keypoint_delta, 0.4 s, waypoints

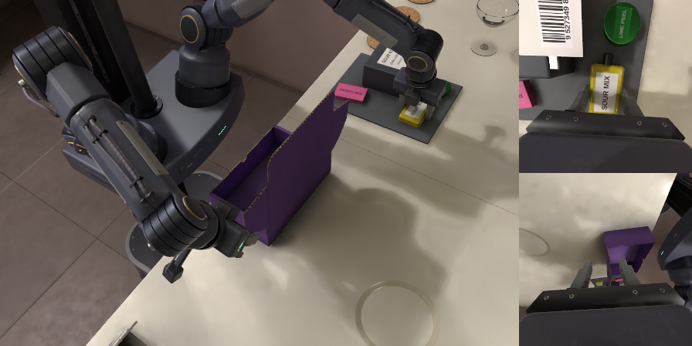R -110 757 451, 28 85 45, -79 -5 61, 50. L 310 916 872, 12 98 16, 81 0 -58, 55. Base. Camera 940, -8 79 61, 100 10 0

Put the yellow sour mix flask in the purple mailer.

L500466500492500506508500494 B500500500
